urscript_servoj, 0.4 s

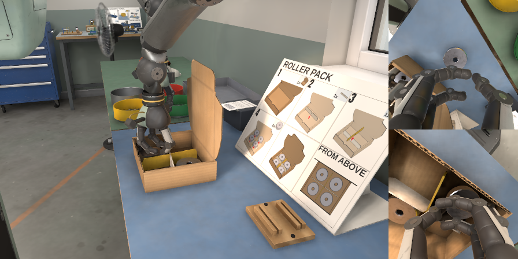R joints 85 -1 -119 102 -63 -11 63, 358 44 828, -1 1 -100, -63 78 1, 61, tips 0 -21 143, 23 -17 118, 0 57 149, -23 -17 118. L joints 99 41 -125 122 -61 -10 30, 410 206 892, 1 -1 -100, 71 70 0, 82, tips 0 47 145, 23 18 117, 0 -52 147, -23 17 118. Torso joints 802. Base. Camera 224 -747 1234, 27 88 -39, 95 -30 -1
servoj([1.4762, -0.0175, -2.0689, 1.7780, -1.0930, -0.1904, 1.0931]) # right
rq_move(132) # right
set_thumb([0.000, -0.021, 0.143]) # right
set_index([0.023, -0.017, 0.118]) # right
set_middle([0.000, 0.057, 0.149]) # right
set_ring([-0.023, -0.017, 0.118]) # right
servoj([1.7259, 0.7221, -2.1881, 2.1257, -1.0576, -0.1704, 0.5315]) # left
rq_move(90) # left
set_thumb([0.000, 0.047, 0.145]) # left
set_index([0.023, 0.018, 0.117]) # left
set_middle([0.000, -0.052, 0.147]) # left
set_ring([-0.023, 0.017, 0.118]) # left
set_torso([0.802])
set_base([0.000, 0.000, 0.0000])

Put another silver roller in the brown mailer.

servoj([1.4741, -0.0242, -2.0718, 1.7744, -1.0975, -0.1935, 1.0988]) # right
rq_move(93) # right
set_thumb([0.000, -0.040, 0.142]) # right
set_middle([0.000, 0.057, 0.150]) # right
servoj([1.7266, 0.7219, -2.1875, 2.1268, -1.0586, -0.1700, 0.5330]) # left
set_index([0.023, 0.018, 0.118]) # left
set_middle([0.000, -0.052, 0.146]) # left
set_ring([-0.023, 0.018, 0.118]) # left
set_base([0.000, 0.000, 0.0004])
